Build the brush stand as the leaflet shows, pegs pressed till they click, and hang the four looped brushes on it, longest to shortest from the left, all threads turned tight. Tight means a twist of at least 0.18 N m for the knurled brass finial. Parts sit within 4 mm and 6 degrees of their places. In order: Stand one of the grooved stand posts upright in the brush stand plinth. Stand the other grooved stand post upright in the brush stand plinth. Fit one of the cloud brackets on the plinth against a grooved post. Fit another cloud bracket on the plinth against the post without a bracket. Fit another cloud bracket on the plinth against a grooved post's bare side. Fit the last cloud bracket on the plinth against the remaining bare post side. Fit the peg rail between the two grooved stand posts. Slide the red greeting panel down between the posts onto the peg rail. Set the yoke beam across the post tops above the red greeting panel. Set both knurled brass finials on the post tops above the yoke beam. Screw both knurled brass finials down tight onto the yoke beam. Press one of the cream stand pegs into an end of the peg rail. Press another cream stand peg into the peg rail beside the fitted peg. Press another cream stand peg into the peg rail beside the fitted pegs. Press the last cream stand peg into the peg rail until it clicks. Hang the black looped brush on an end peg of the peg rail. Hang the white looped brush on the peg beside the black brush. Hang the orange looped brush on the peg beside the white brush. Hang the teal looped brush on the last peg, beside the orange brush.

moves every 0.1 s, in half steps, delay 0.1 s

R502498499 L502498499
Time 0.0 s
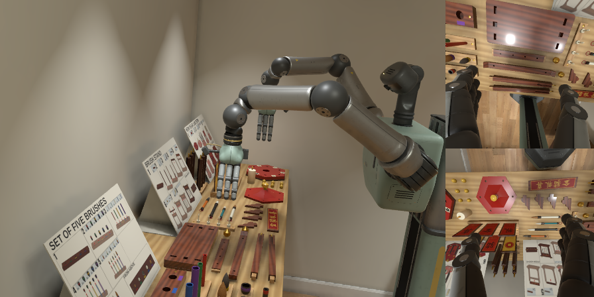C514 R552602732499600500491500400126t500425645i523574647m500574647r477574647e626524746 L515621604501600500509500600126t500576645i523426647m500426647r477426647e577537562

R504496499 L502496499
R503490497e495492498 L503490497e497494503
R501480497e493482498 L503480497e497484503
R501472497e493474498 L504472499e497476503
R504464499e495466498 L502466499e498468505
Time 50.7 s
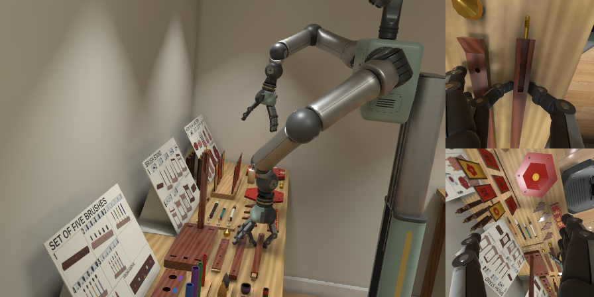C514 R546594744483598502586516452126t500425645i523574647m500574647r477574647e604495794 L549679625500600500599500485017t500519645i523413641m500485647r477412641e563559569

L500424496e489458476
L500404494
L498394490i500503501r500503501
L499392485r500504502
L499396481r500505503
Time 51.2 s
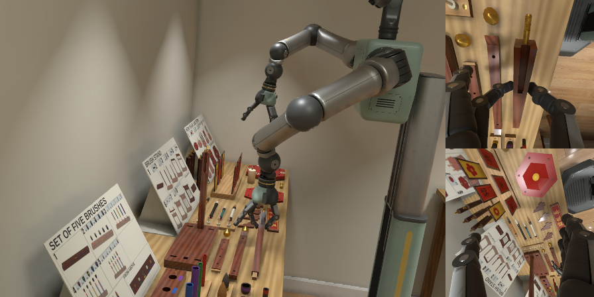C514 R546594744483598502586516452126t500425645i523574647m500574647r477574647e604495794 L548658624500600500599500485017t500519645i523420645m500485647r477412640e561547562

L498398477i500501500r500506503e499442470
L496400472e503440469
L495400463e512440463
L493414447r500503501e520434458
L492426439e528438455
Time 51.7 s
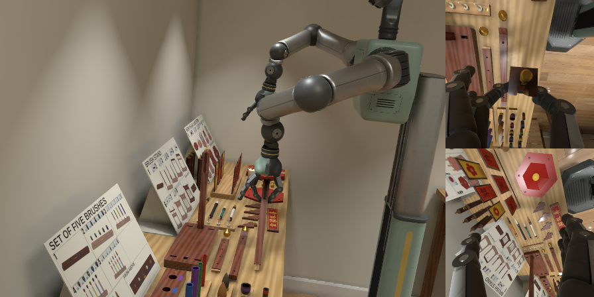C514 R546594744483599502586516452126t500425645i523574647m500574647r477574647e604495794 L547630617500600500599500485017t500519645i523423645m500485647r477419644e564532551

L496432455e522446468
L499436479e508444486
Re497500499 L500448494e496446501
Re497500499 L500462500e494458507
L501478502
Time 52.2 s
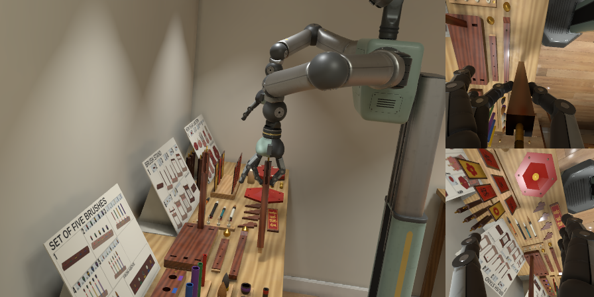C514 R546594744483598503586516452126t500425645i523574647m500574647r477574647e604495794 L546613607500600501599500485017t500519645i523423645m500485647r477422645e569516543

L503490501
hold
hold
L492496495500516500500t500489496i500499500m500516493
L479494491500534500500t500483493i500497499m500525488r500499499
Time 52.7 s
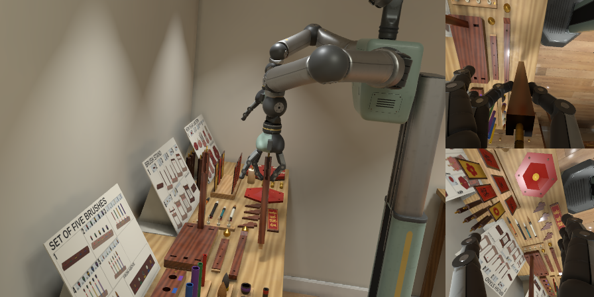C514 R546594744483598503586516452126t500425645i523574647m500574647r477574647e604495794 L546611607501600500599500485017t500519645i523423645m500485647r477422645e569513544

L467492487500550500500t500481492i500499500m500528486r500499500
L458492484500564500500r500500501
L455492483498568501500r500501501e491490510
L456492480498568501500i500501500e492486507
L458490480500568500500r500500499e493486509
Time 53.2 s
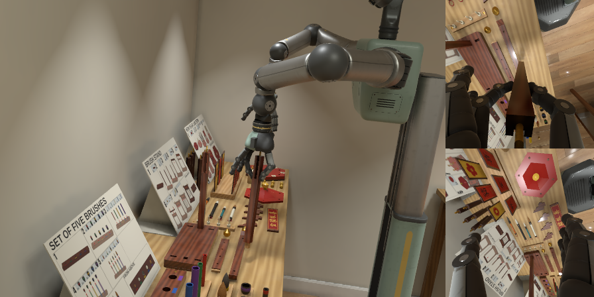C514 R546594744483598503586516452126t500425645i523574647m500574647r477574647e604495794 L536609604501600500580499440016t500519645i523421645m500485646r477421645e568512544

L457490482500570500500i500501500r500501500e491488510
L457492482501572502500e489490515
L457490482501568502500
L454490481500568500500
L456492480498570501500
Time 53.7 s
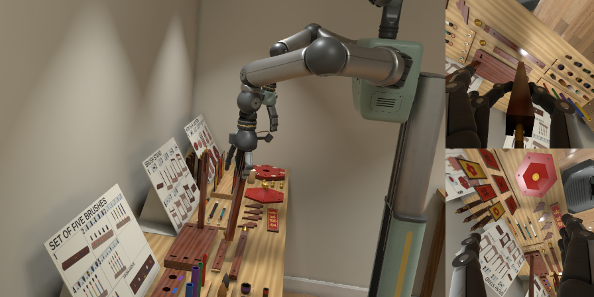C514 R546594744483598503586516452126t500425645i523574647m500574647r477574647e603495794 L523607598500600500528500404016t500519645i523423645m500485646r477423645e567509546

L457490482498572501500
L457490482498570501500
L455490483500570500500e483484523
L457490482500568500500e482484526
L457490482501570502500e482488526
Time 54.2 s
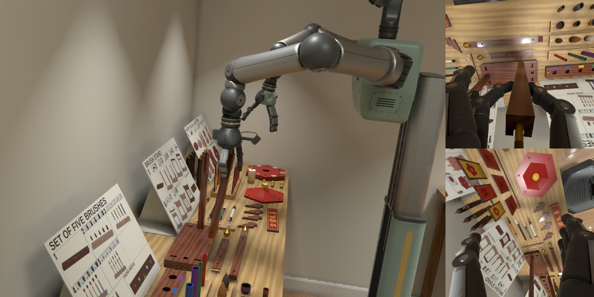C514 R546594744483598503586516452126t500425645i523574647m500574647r477574647e603495794 L511606593501600500464500407016t500519645i523423645m500485646r477423645e563506550

L456490480499570503500e481488529
L456492480498570501500e479486534
L457490482500570500500
L458490484500568500500
L457490482501570502500e477506534
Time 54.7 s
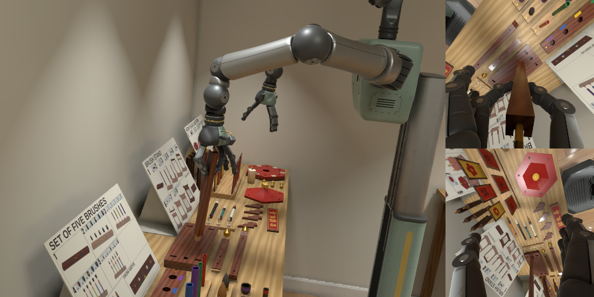C514 R546594744483598503586516452126t500425645i523574647m500574647r477574647e604495794 L498604588501600500415500448016t500519645i523423645m500485646r477423645e559502557

L457490482501570502500e476508537
L459494481498568501500e476510539
L467508487499554503500e477518536
L479524489500538500500e480530531
L491530493500522500500
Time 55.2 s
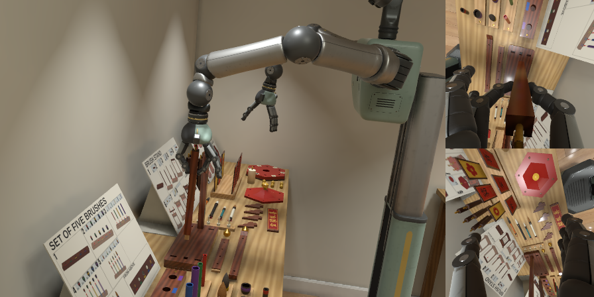C514 R546594744483598503586516452126t500425645i523574647m500574647r477574647e604495794 L486604583500600500400500506016t500519645i523423645m500485646r477423645e554504565

L499526498
L504514499
hold
hold
L503496501
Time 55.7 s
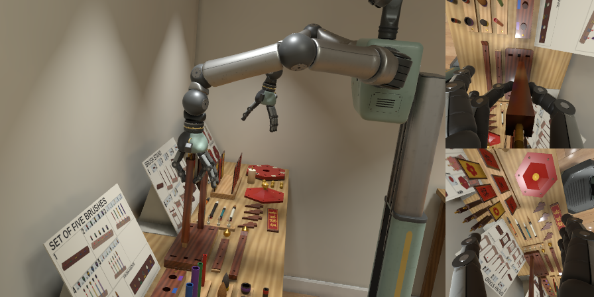C514 R546594744483598503586516452126t500425645i523574647m500574647r477574647e604495794 L485609582501600500401501516016t500519645i523423645m500485646r477423645e552508567

hold
hold
hold
L505496502
hold
hold
